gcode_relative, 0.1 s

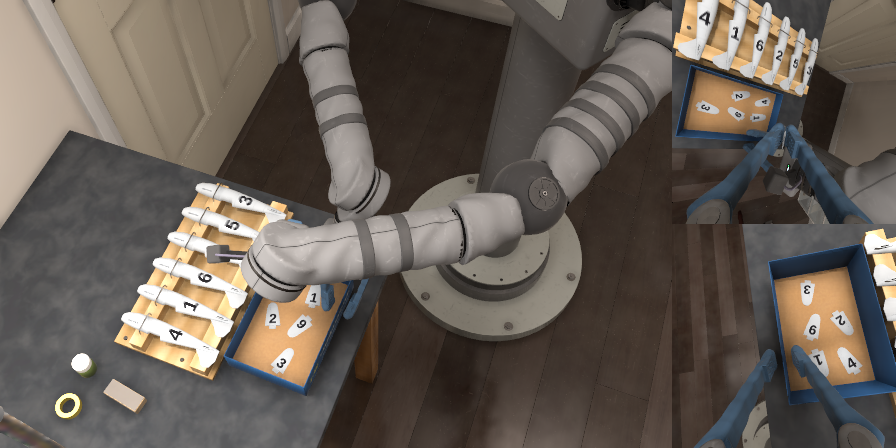R 608 185 47, 35 24 -91, 57 -82 0, 24. L 658 132 213, -21 -45 -87, -67 -58 46, 1. Camera 837 631 1217, -23 -44 -87, -84 54 -5

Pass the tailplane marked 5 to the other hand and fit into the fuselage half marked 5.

T1 G91 G1 X-4.8 Y-4.9 Z13.9 A0.2 B0.4 C0.0 S24.0
T2 G91 G1 X-1.4 Y-1.1 Z1.9 A-2.1 B1.4 C2.0 S0.0
